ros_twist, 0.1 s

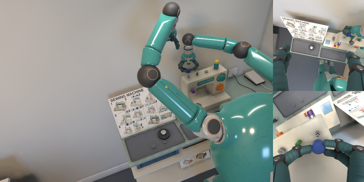R 547 30 319, 0 0 -100, 42 91 0, 21, tips 0 -21 129, 12 17 131, -12 18 131. L 424 230 599, 27 6 -96, 14 -99 -3, 126, tips 0 75 145, 12 -74 147, -12 -74 147. Base. Camera -406 562 1136, 75 -12 -65, -30 -94 -17

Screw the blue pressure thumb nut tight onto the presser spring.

right_twist: {linear: {x: -0.021, y: 0.012, z: -0.007}, angular: {x: 0.00, y: 0.00, z: 0.00}}
right_gripper: {position: 0.007}
right_thumb: {thumb_x: 0.000, thumb_y: 0.000, thumb_z: 0.000}
right_index: {index_x: 0.000, index_y: 0.000, index_z: 0.000}
right_middle: {middle_x: 0.000, middle_y: 0.000, middle_z: 0.000}
left_twist: {linear: {x: 0.000, y: 0.000, z: 0.000}, angular: {x: 0.00, y: 0.00, z: 0.00}}
left_gripper: {position: 0.126}
left_thumb: {thumb_x: 0.000, thumb_y: 0.000, thumb_z: 0.000}
left_index: {index_x: 0.000, index_y: 0.000, index_z: 0.000}
left_middle: {middle_x: 0.000, middle_y: 0.000, middle_z: 0.000}
cmd_vel: {linear: {x: 0.000, y: 0.000}, angular: {z: 0.00}}
